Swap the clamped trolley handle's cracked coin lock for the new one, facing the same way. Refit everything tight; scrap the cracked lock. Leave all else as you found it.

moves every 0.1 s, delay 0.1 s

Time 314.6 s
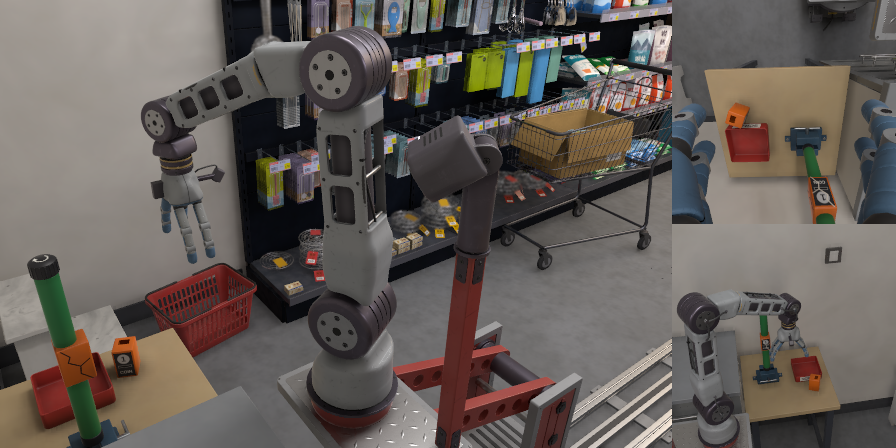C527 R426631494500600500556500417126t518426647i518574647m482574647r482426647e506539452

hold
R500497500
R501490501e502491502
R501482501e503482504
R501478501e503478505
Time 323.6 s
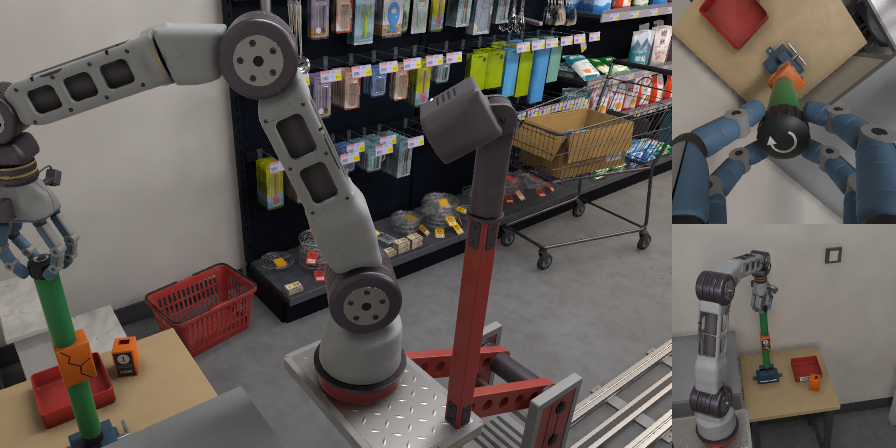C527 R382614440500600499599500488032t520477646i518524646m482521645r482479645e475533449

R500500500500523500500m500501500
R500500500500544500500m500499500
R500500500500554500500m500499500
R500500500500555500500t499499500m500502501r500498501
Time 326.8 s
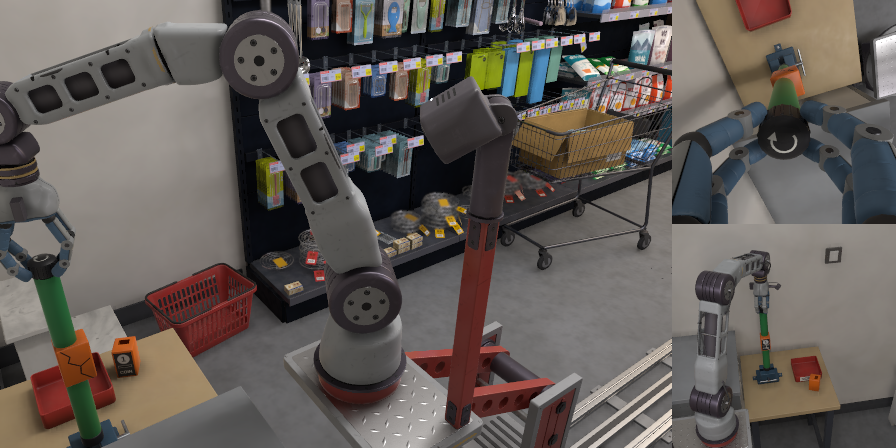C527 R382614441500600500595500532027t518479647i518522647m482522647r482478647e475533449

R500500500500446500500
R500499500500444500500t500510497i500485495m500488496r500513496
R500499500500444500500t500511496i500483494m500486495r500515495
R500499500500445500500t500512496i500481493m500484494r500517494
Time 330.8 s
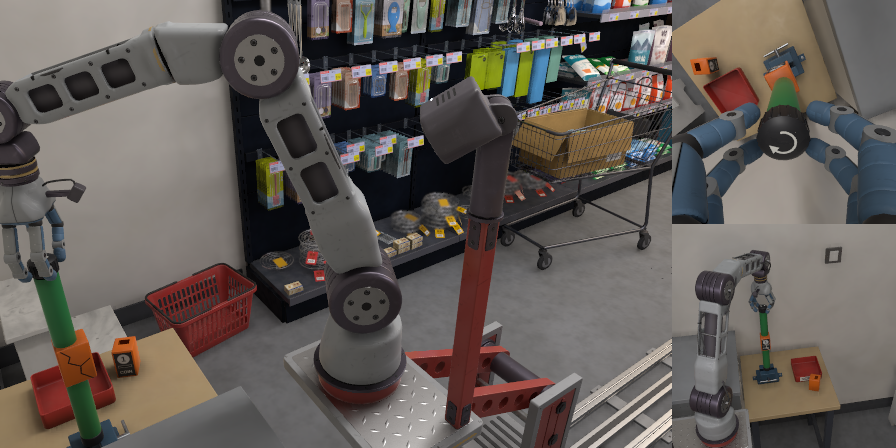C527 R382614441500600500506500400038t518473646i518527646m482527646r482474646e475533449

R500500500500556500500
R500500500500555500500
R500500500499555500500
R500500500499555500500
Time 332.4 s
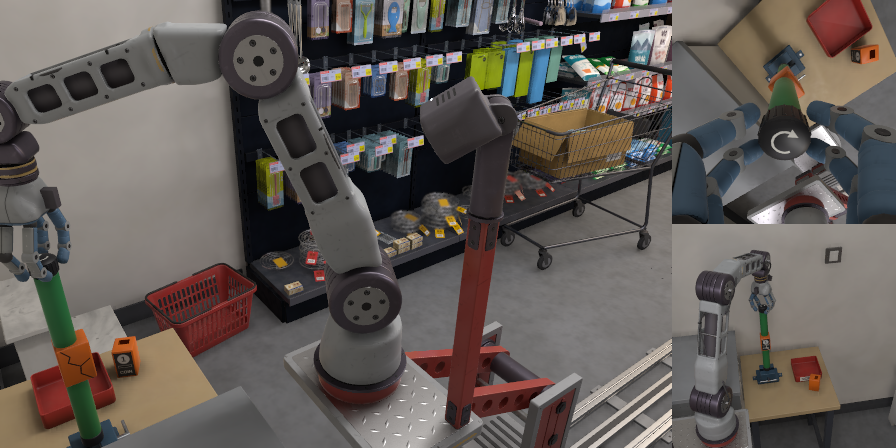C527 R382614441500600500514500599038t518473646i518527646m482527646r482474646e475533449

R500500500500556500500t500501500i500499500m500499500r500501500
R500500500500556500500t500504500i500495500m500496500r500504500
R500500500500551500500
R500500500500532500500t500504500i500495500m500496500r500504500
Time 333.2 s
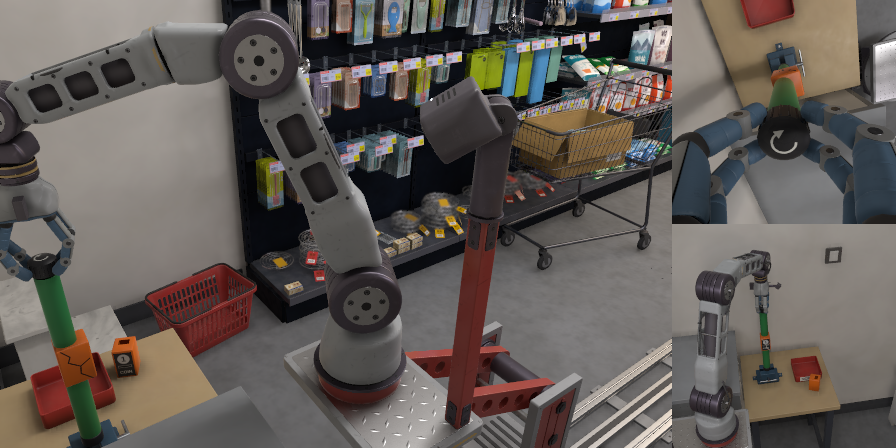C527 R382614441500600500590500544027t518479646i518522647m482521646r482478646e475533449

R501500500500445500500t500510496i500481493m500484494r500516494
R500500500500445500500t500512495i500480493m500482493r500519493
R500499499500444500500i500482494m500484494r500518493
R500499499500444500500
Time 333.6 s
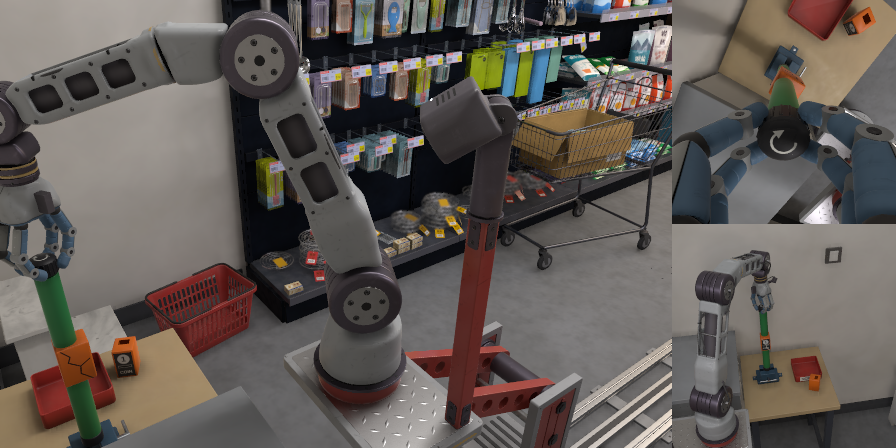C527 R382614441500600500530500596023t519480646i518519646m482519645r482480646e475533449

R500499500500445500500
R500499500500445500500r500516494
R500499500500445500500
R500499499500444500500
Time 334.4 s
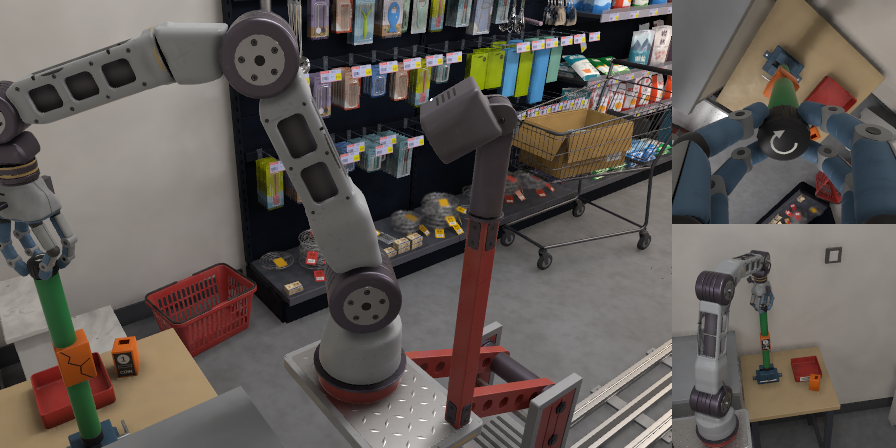C527 R382614441499600500402499520023t519481645i518519646m482519646r482481646e475533450

R501499499500444500500
R501499499500444500500
R501499499500445500500
R501499500500445500500
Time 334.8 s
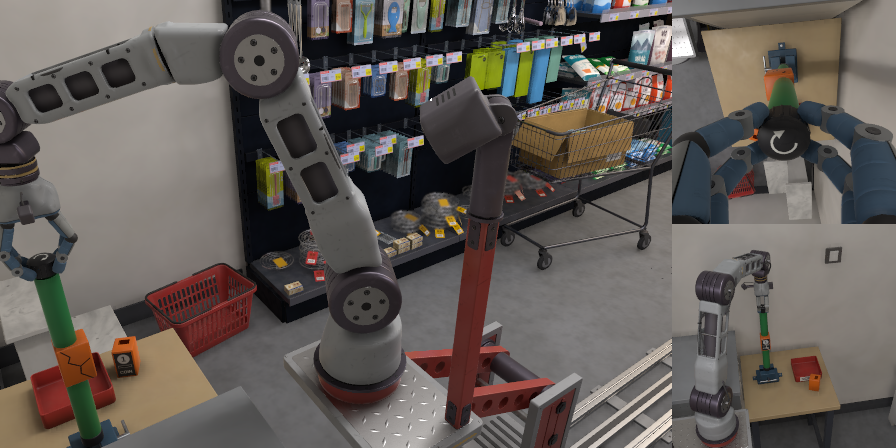C527 R382614441500600500420500440023t519481645i518519646m482519646r482481646e475533450

R501499500500445500500
R501499500501444500500
R501499500501444500500
R501499500500445500500
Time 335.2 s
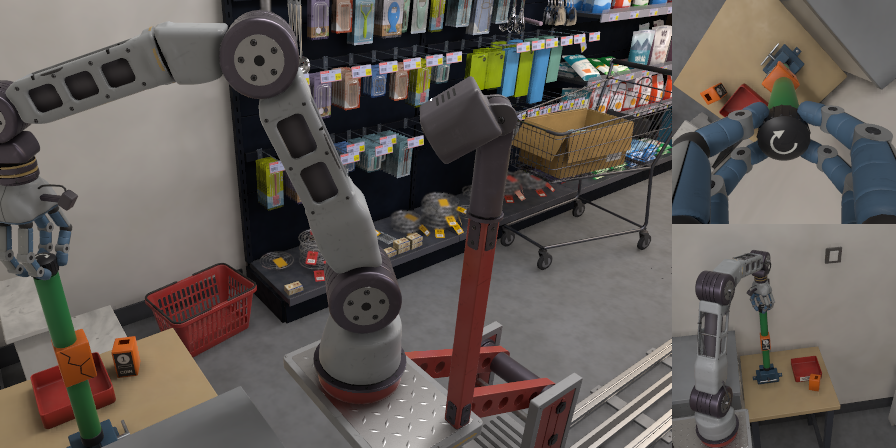C527 R382614441499600500490500400023t519481645i518519646m482519646r482481646e475533450

R501499500500445500500t500508497i500487495m500488495r500513495
R501499500501445500500t500503499i500495499m500496499r500505499
R500499500501444500500t500499500i500501500m500501500r500499500
R500499500500444500500
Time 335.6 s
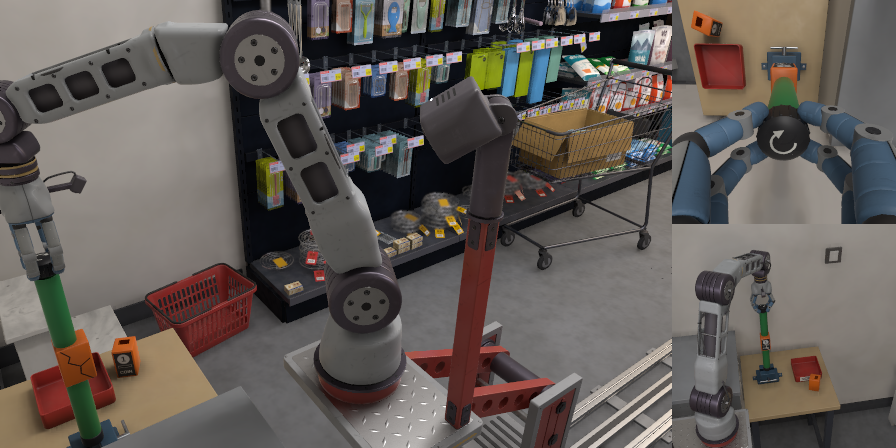C527 R382614441500600500567500426024t519480645i518519646m482519645r482480646e475533449

R500500500500449500500m500501500
R500500500500468500500t500499500i500501500m500501500r500500499
R500500500500488500500t500497500i500502500m500503500r500498500
Rt500496500i500503500m500504500r500497500
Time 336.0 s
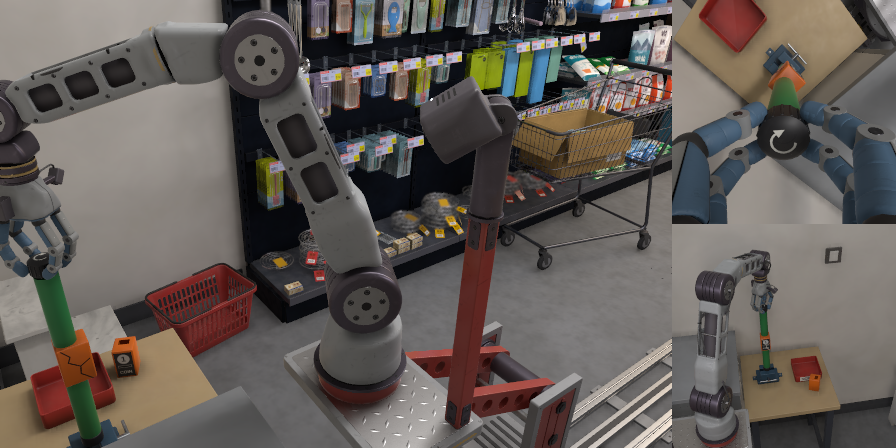C527 R382614441500600500599500486027t519479646i518522646m482521646r482478646e475533450

Ri500503500m500504500r500497500
R500500500500504500500t500499500i500503500
R500500500500524500500t500499500m500502500r500498500
R500500500500544500500
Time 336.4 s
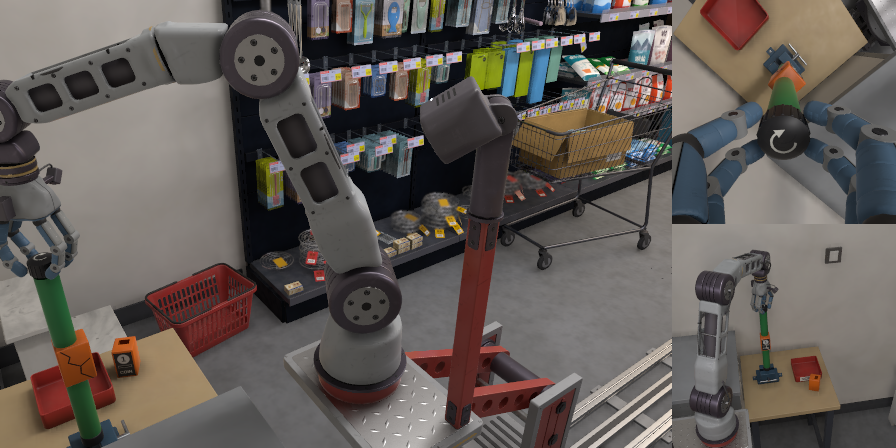C527 R382614441500600500599500486034t519475646i518525646m482525646r482475646e475533450

R500500500500553500500t499499501m500502501r500498501
R500500500500555500500i500501501
R500500500500556500500i500501500
R500500500500555500500t500499500
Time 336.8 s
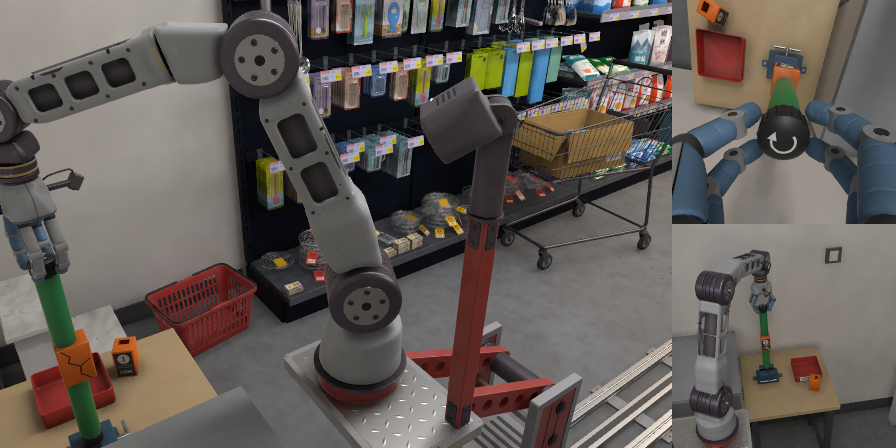C527 R382614441500600500564500423036t518474646i518526646m482527647r482473647e475533449

R500500500500555500500
R500500500500555500500
R500500500500555500500
R500500500499556500500
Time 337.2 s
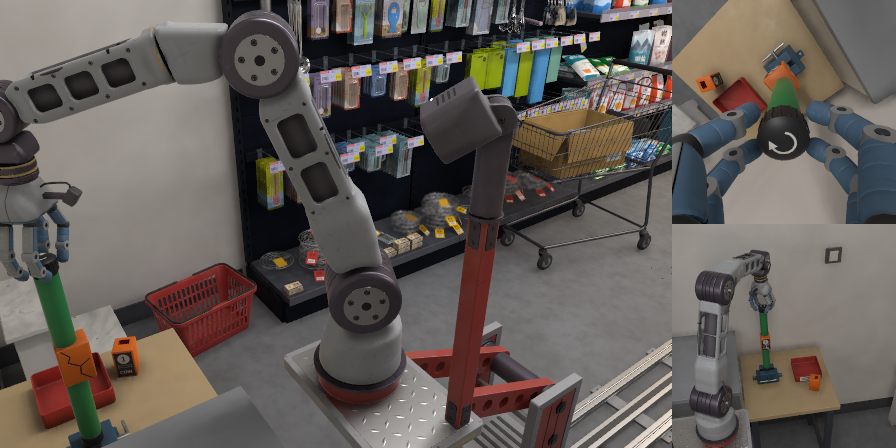C527 R382614441500600500485500401038t518473646i518527646m482527647r482473647e475533449

R500500500499556500500
R500500500500555500500
R500500500500555500500
R500500500500555500500
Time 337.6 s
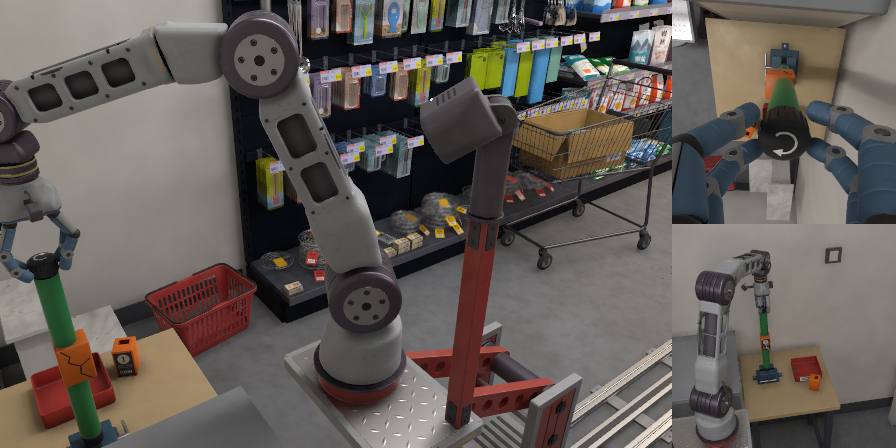C527 R382614441500600500417500445038t518473646i518527646m482527647r482473647e475533449

R500500500500555500500
R500500500500555500500
R500500500500556500500
R500500500500556500500
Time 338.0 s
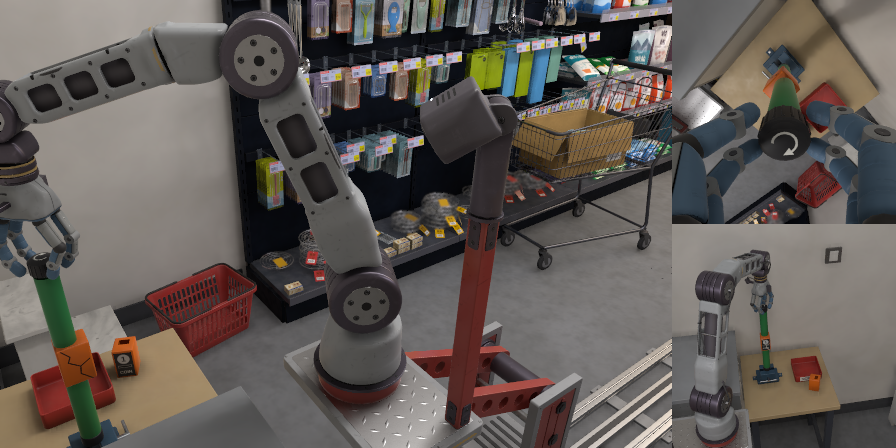C527 R382614441500600500403500524038t518473646i518527646m482527647r482473647e475533449

R500500500500555500500
R500500500500555500500
R500500500500555500500
R500500500500555501500
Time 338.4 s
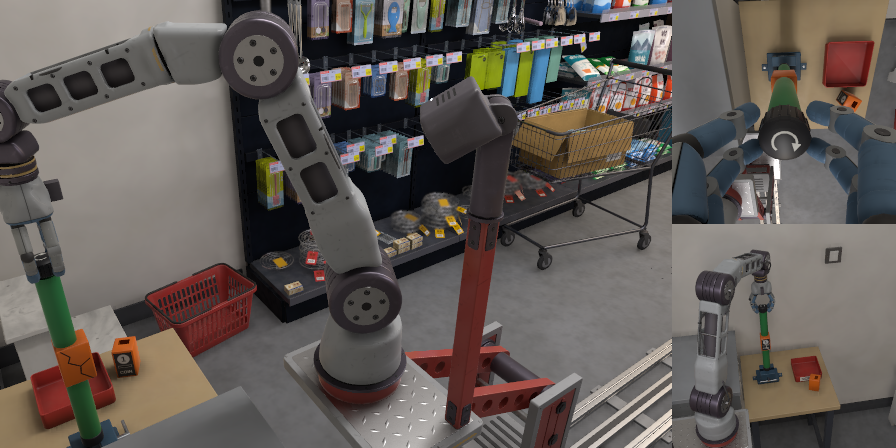C527 R382614441500600500453500588038t518473646i518527646m482527647r482473647e475533449

R500500500500556501500
R500500500500556500500
R500500500500555500500
R500500500500555500500t500501500i500499500m500498500r500502500
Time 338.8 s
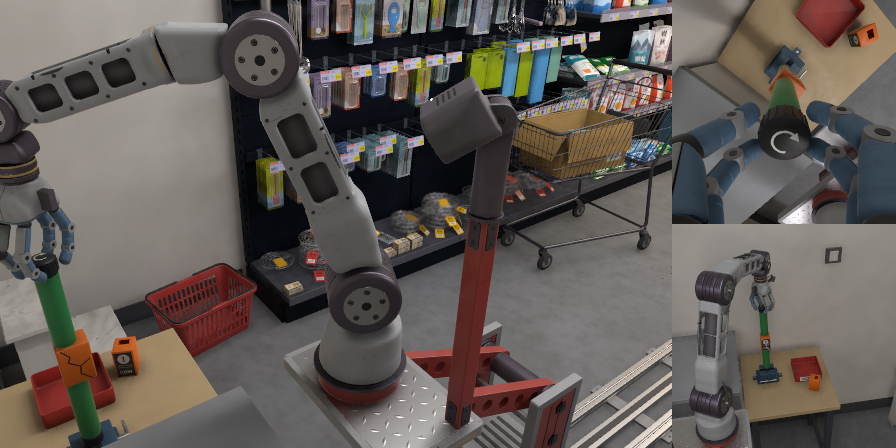C527 R382614441500600500535500594038t518473646i518527646m482527647r482473647e475533449

R500500500500555500500t500505500i500496500m500494500r500506500
R500500500500551500500
R500500500500532500500t500505500i500496500m500494500r500506500
R500500500500508500500t500505500i500496500m500495500r500505500
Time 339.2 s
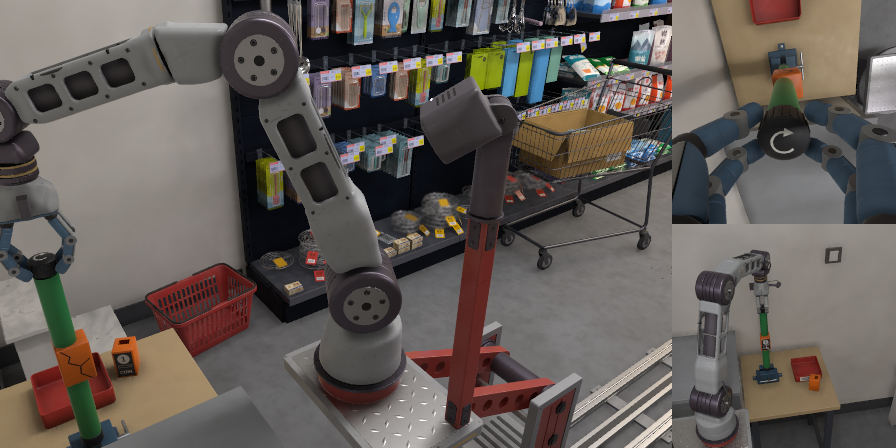C527 R382614441500600500592500540032t518477646i518524646m482523647r482477647e475533449

R500500500500479500500t500501500i500496500r500501500
R500500500500456500500t500503499i500496499m500495498r500505498
R500500500500446500500t500507497i500489496m500488495r500514495
R500500500500445500500t500513495i500482493m500481492r500521492
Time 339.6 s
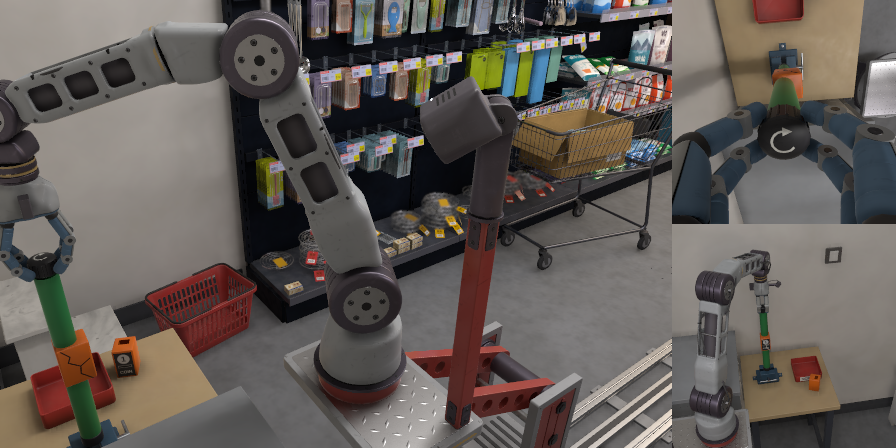C527 R382614441500600500580500560027t518479647i518522647m482520647r482479647e475533449

R500500500500445500500t500513495i500482493m500480492
R500499500500444500500
R500499500500444500500
R500499500500445500500
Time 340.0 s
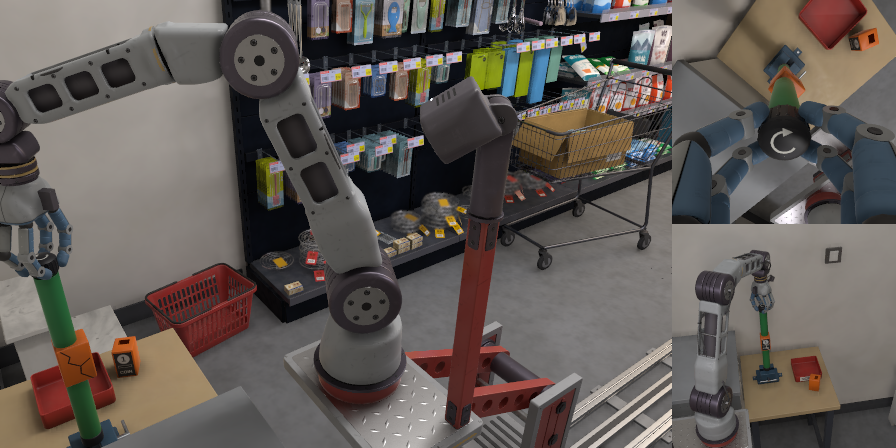C527 R382614441500600500509500600023t519481646i518520646m482519646r482482646e475533449

R500499500500445500500
R500499500500445500500
R500499500500444500500
R500499499500444500500
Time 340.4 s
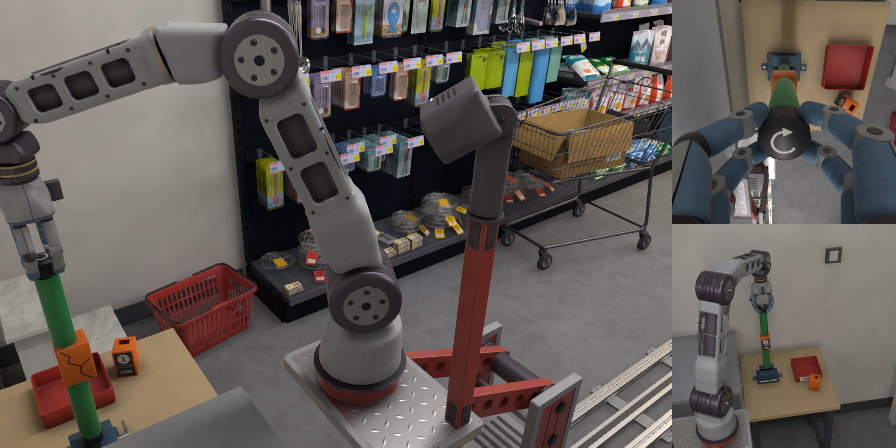C527 R382614441500600500433500574023t519481646i518520646m482519646r482482646e475533450

R500499499500445500500
R500499499500445500500
R500499499500445500500
R500499499500444500500
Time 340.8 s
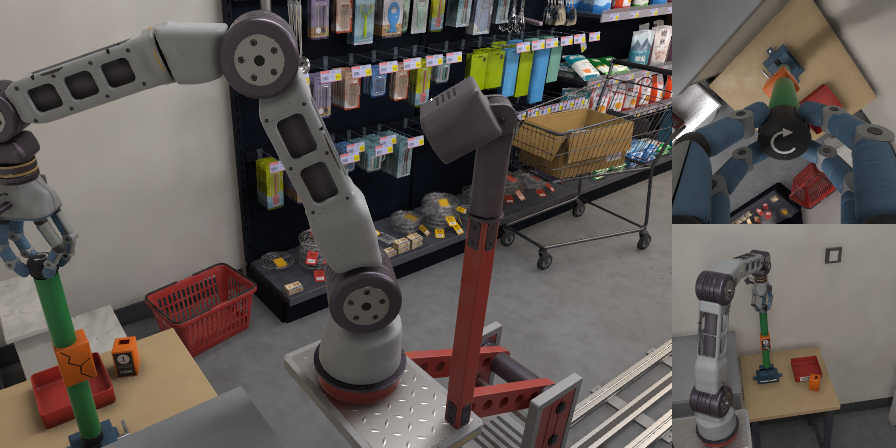C527 R382614441500600500400500499023t519481646i518520646m482519646r482482646e475533450

R500499499500444500500
R500499499500445500500
R501499499500445500500
R501499499500444500500
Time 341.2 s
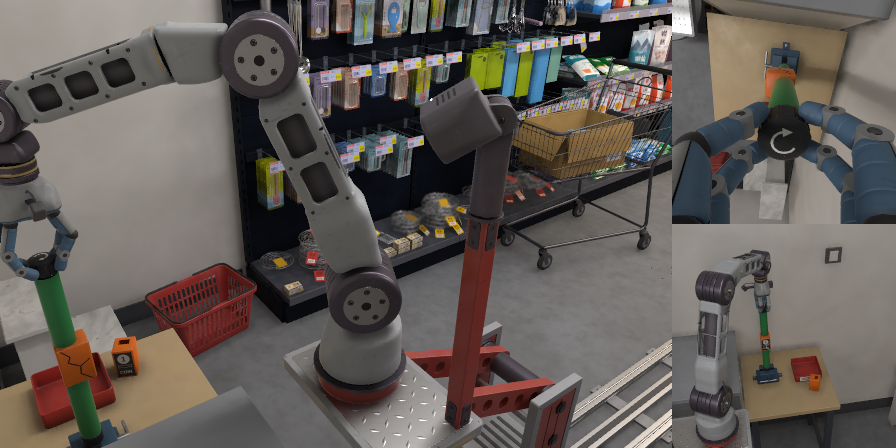C527 R382614441500600500433500425023t519481646i518520646m482519646r482481646e475533450

R501499499500444500500
R501499499500445500500
R501499499500445500500
R501499500500445500500t499508497i501487496m501486495r501515495
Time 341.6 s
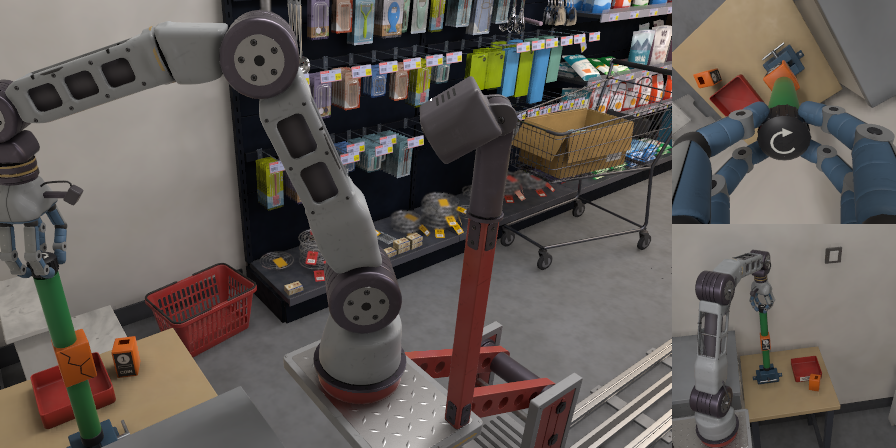C527 R382614441499600500511500401023t519481646i518520645m482519646r482481646e475533450

R501499500501445500500t500503499i500496499m500495499r500505499
R501499500501444500500t500499500i500501500m500501500r500499500
R501499500500444499500
R500500500500449499500i500501500m500501500
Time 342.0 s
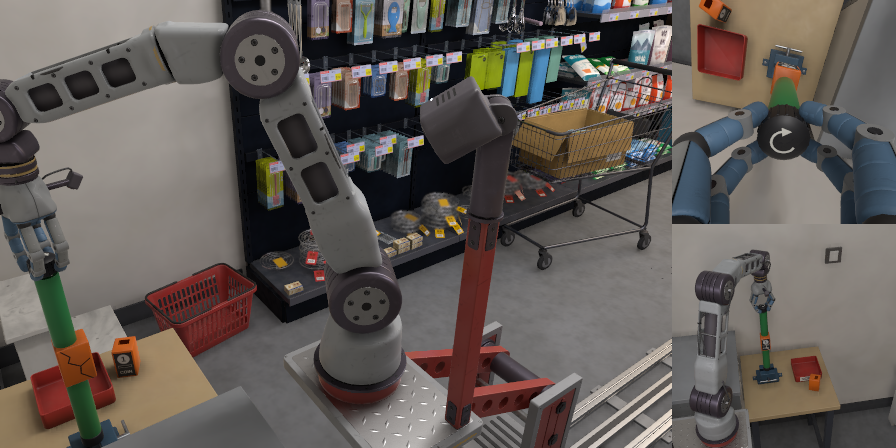C527 R382614441499600500581501441025t519479646i518521646m482519647r482480647e476533449

R500500500500468500500t500500499m500501500r500500499
R501500500500488500500t500497500i500503500m500503500r500498500
Rt500494500i500505500m500507500r500494500
R500500500t499493501m500507500r500493500
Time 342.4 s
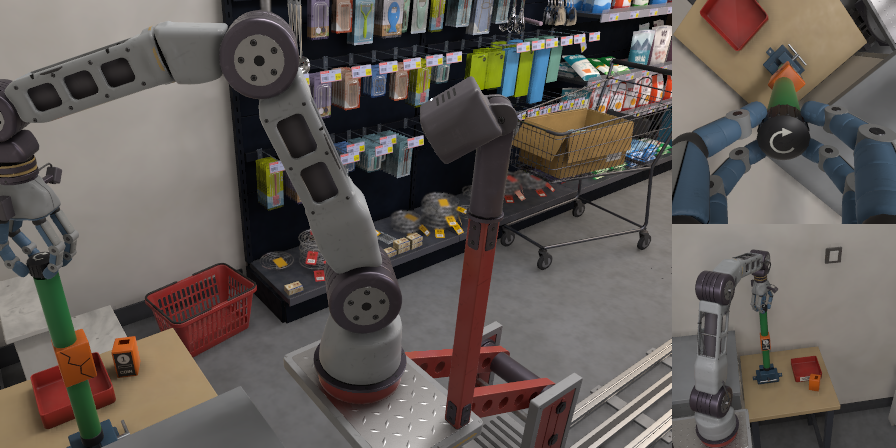C527 R382614441500600500599500487028t519478646i518523646m482521647r482478647e475533449

R500500500500504500500t499496501m500504500
R500500500500521500500t499499501r500498500
R500500500500540500500t500501500i500500501r500501500
R500500500500549500500
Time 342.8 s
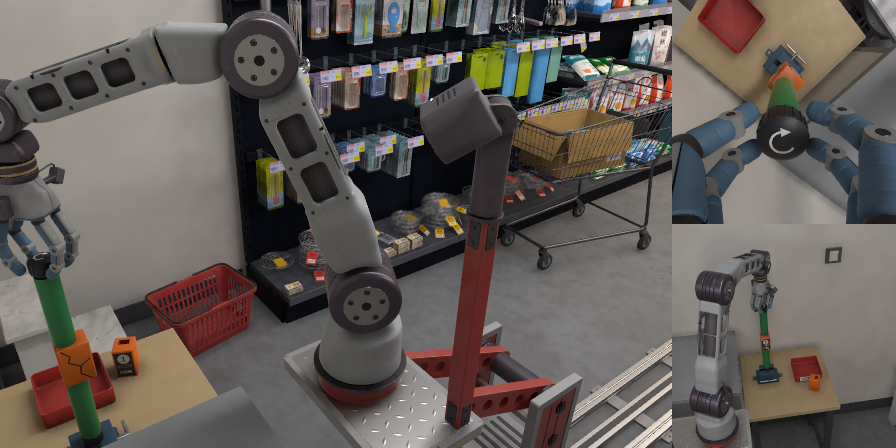C527 R382614441500600500597500474039t518472647i518527646m482527647r482472647e475533449

R500500500500551500500
R500500500500551500500
R500500500500550500500
R500500500500550500500
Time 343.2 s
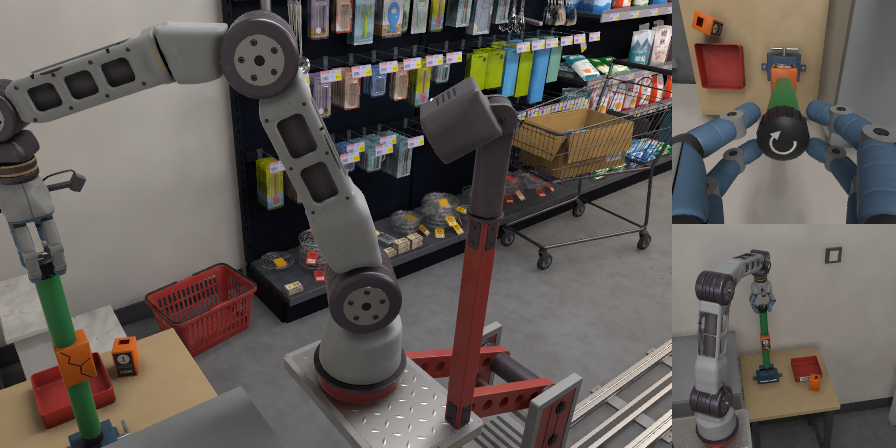C527 R382614441500600500553500415038t518473646i518527647m482527647r482473647e475533450

R500500500500550500500
R500500500500550500500
R500500500500551500500
R500500500500551500500
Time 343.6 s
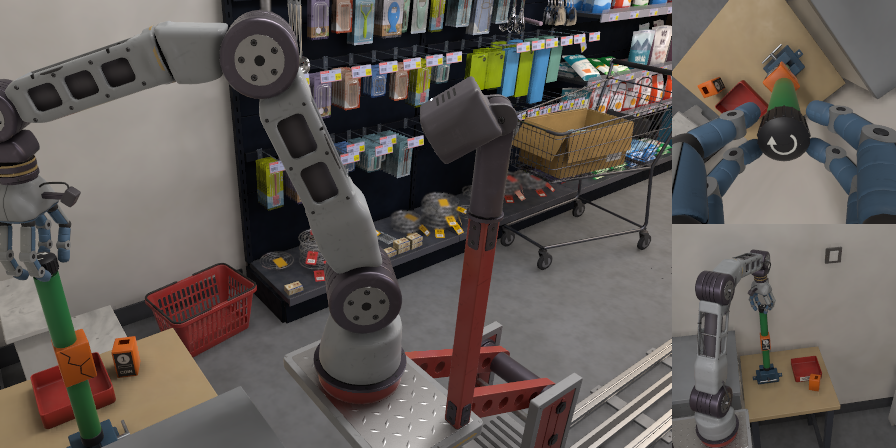C527 R382614441500600500480500402038t518473646i518527647m482527647r482473647e475533450

R499500500500550500500
R499500500500550500500
R500500500500551500500t500501500i500497500m500498500r500502500
R500500500500551500500t500505500i500494500m500495500r500505500
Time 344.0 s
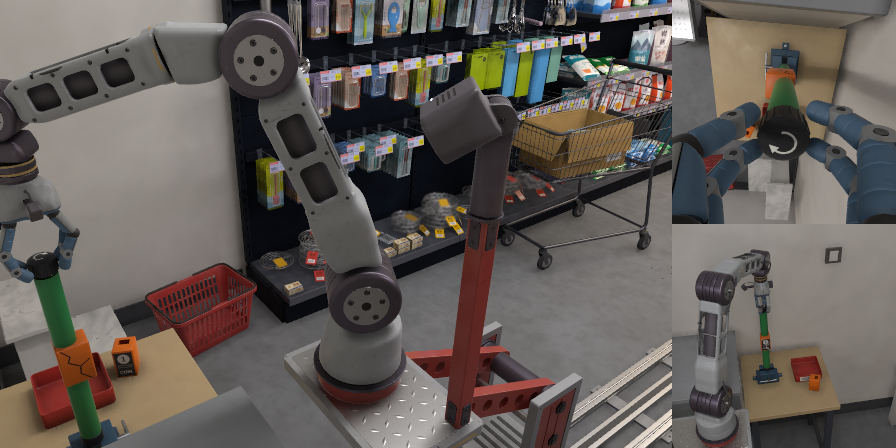C527 R382614441500600500418500443038t518473646i518527647m482527647r482473647e475533449

R500500500500547500500
R500500500500529500500t500505500i500494500m500495500r500505500
R500500500500506500500t500505500m500495500r500505500
R500500500500480500500t500504499i500493498m500493498r500506498
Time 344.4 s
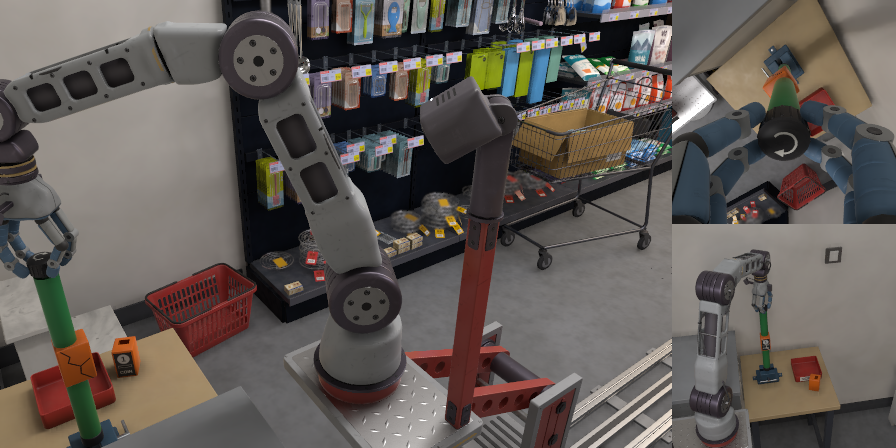C527 R382614441500600500400500503028t518478647i518521647m482523647r482478647e475533449

R500499500500460500500t500508497i500485494m500486495r500513495
R500499500500451500500t500512495i500479491m500480492r500520492
R500499500500450500500m500481493r500519493
R500499500500450500500i500481492m500483493
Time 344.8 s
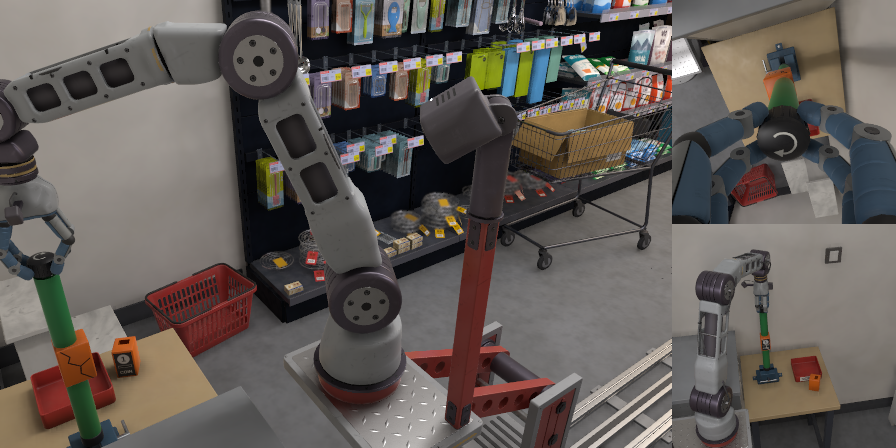C527 R382614441500600500410500456023t519480646i518519646m482520646r482480646e475533449

R501498500500449500500i500482493
R500498500500449500500
R500498500500449500500
R500498500500449500500
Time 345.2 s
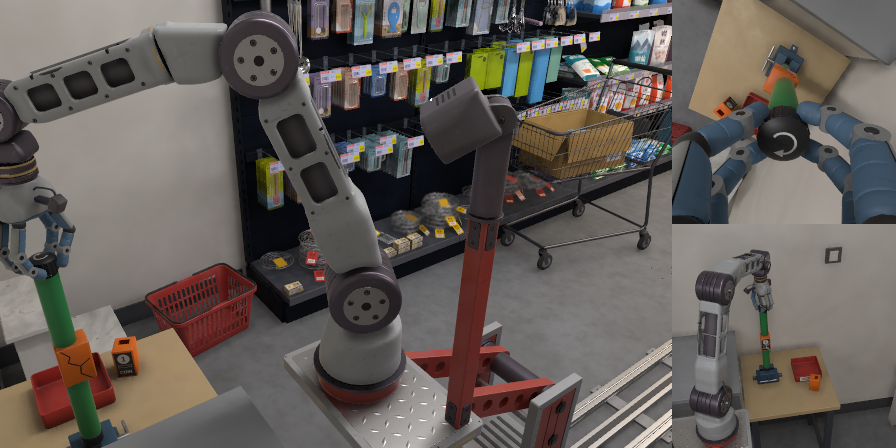C527 R382614441500600500466500406022t519481646i518519646m482520646r482480646e475533449

R500498500500450500500
R500498500500450500500
R500498500500449500500
R500497500500449500500
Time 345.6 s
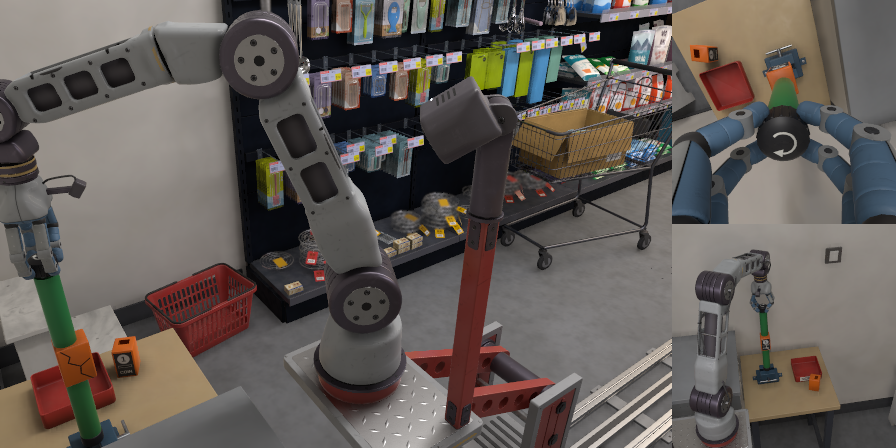C527 R382614441500600500540500408022t519481646i518519646m482519646r482480646e475533449

R500497500500450500500
R500498500500450500500
R500501500500453500500
R500500500500470500500
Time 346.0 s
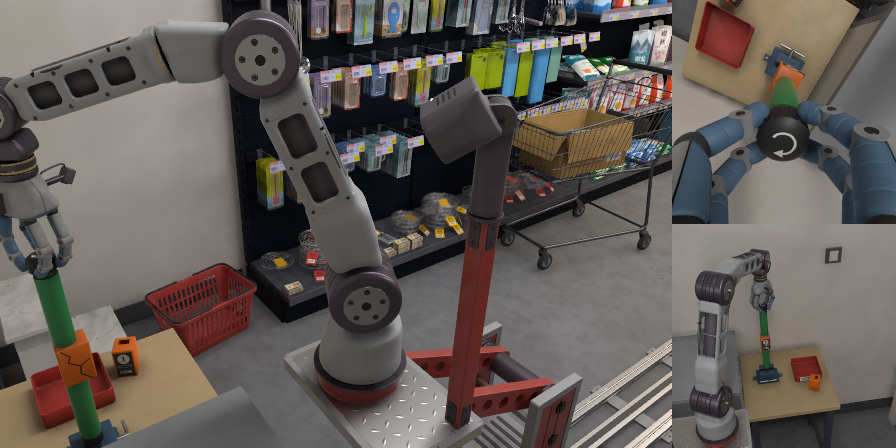C527 R382613441500600500592500462022t519481646i518518646m482519646r482480646e476533449

hold
hold
hold
R500493500
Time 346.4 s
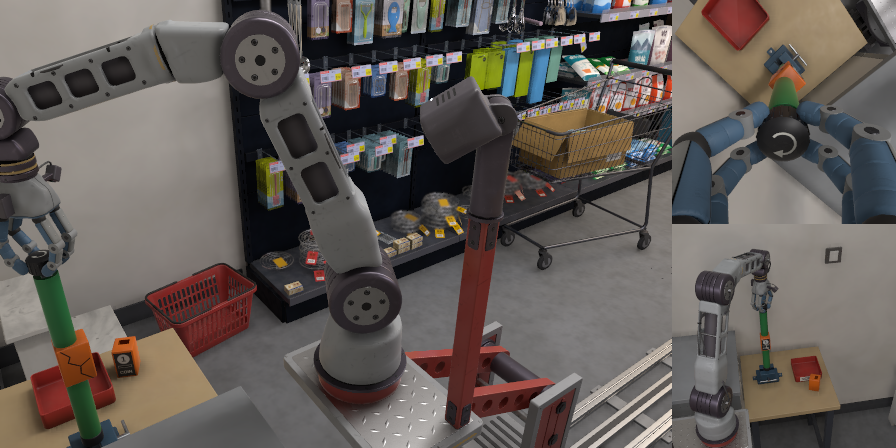C527 R382613441500600500599500487022t519481646i518519646m482519646r482480646e476533450

R501487501500501500500
R503486506500505500500
R506490512500511500500
R511497522500519500500
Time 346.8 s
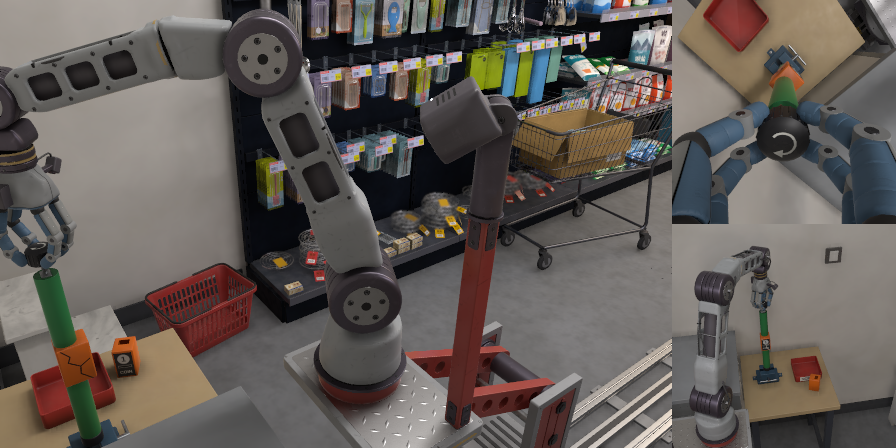C527 R383609442500600500599500484022t519481646i518518646m482519646r482480646e477532450

R516506530500525500500
R519518536500528500500
R520529539500529500500
R519539538500530500500
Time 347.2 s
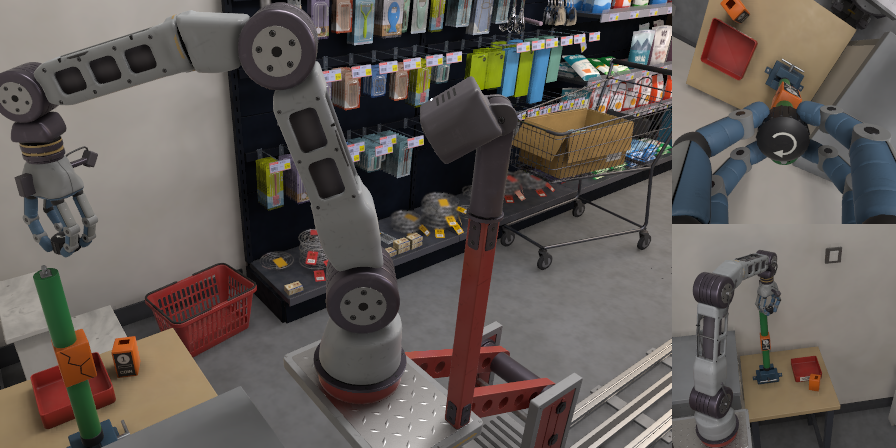C527 R389611454499600500587500451022t519481646i518518646m482519646r482480646e483530453

R517544534500530500500i501482493m501484494r501519493
R515548529501529499500
R513551526501529499500
R511553522500529500500
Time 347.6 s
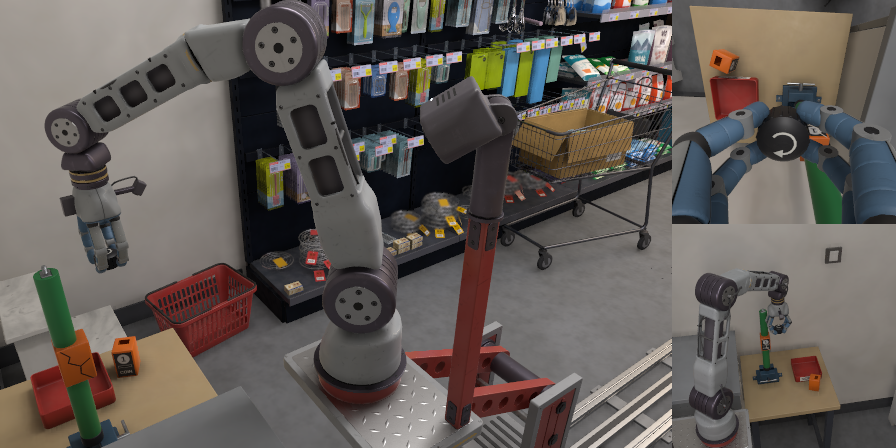C527 R397630469500600500557500418022t519481646i518518646m482519646r482480646e483530457

R510555520500529501500
R509556517501529500500
R508556515501530500500
R506557513500530500500
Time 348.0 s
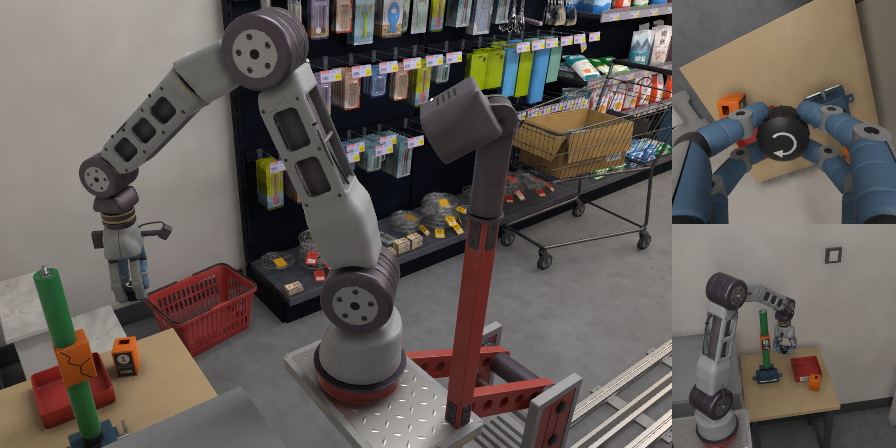C527 R401654478500600500516500401022t519481646i518518646m482519646r482480646e474534462

R505557511500529500500
R504558509500529500500
R504558507501529501500
R503558506501530501500
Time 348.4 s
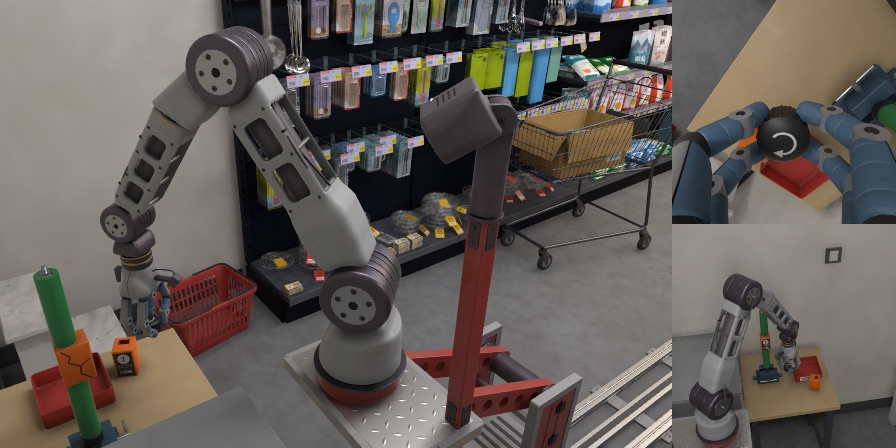C527 R403680483500600500471500404022t519481646i518518646m482519646r482480646e459542468

R502558504500530500500
R501557503500528500500i501482493m501484494r501519492
R501554502500525501500i501482493m501484494r501519492
R501547502500518501500t499511496i501482494m501484495r501519493
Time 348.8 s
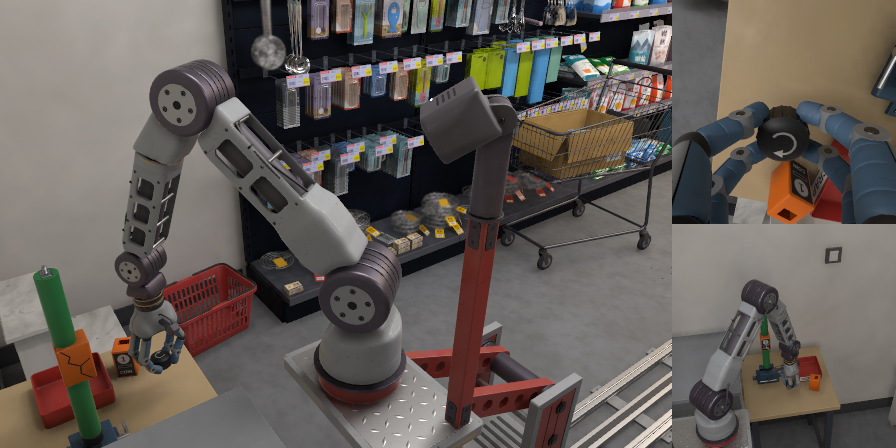C527 R404706485500600500433500426022t519481646i518518646m482519646r482480646e441556474

R500538501500511500500i501482493m501484495r501518493
R500528500500506500500i501482493m501484494r501518493
R500519500
R500511500i501482493m501483494r501518493
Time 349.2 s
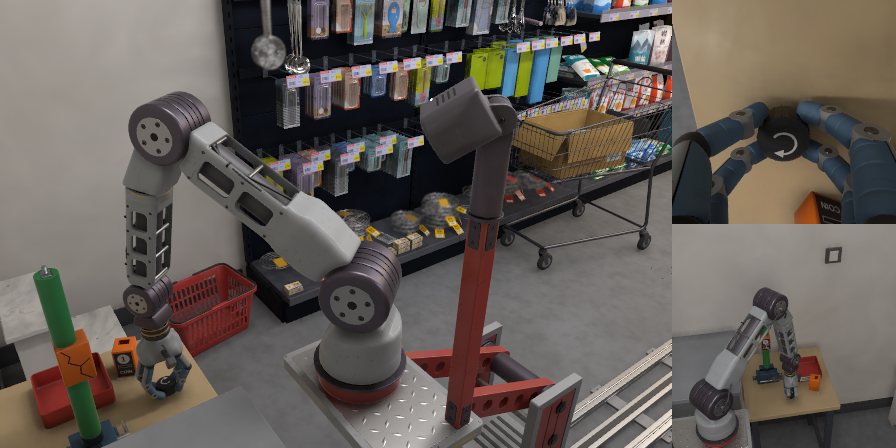C527 R405723486500600500419500441022t519481646i518519646m482520646r482480646e431569478

R500507500i501482493m501484494r501518493
Ri501482493m501484494r501518493
Ri501482493m501484494r501518493
Ri501483493m501484494r501518493
